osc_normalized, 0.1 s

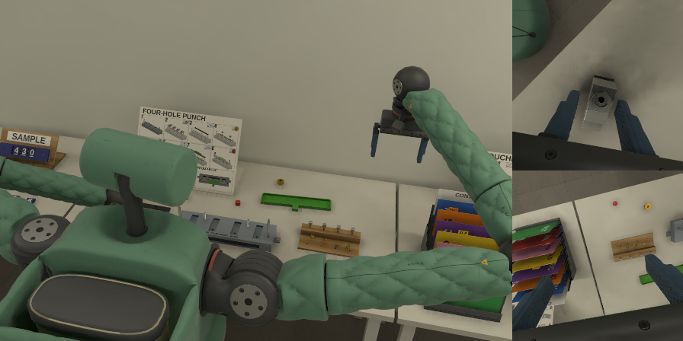R 555 -525 512, 0 0 -100, 0 100 0, 110. L 512 301 26, 0 0 -100, 82 57 0, 44. Base. Camera -670 -395 1296, 79 16 -59, 21 -98 2

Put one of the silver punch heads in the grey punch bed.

[0.000, 0.000, 0.000, 0.000, 0.000, 0.000, -1.00, 0.004, -0.002, -0.005, 0.000, 0.000, 0.000, 0.93, 0.000, 0.000, 0.000]
